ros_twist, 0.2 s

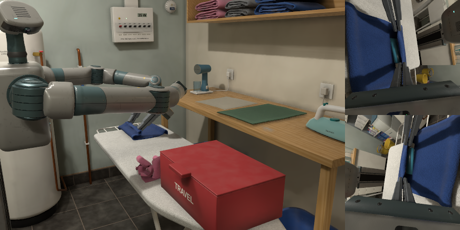R 554 92 927, -68 23 -69, 71 0 -70, 4. L 554 232 928, -68 -26 -69, -71 -1 70, 4. Base. Camera 38 -1261 1369, 44 86 -25, 89 -46 -2

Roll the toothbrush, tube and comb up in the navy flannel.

right_twist: {linear: {x: 0.024, y: 0.004, z: 0.005}, angular: {x: 0.00, y: 0.00, z: 0.00}}
right_gripper: {position: 0.006}
left_twist: {linear: {x: 0.027, y: 0.001, z: -0.001}, angular: {x: -0.04, y: 0.03, z: 0.00}}
left_gripper: {position: 0.000}
cmd_vel: {linear: {x: 0.000, y: 0.000}, angular: {z: 0.00}}
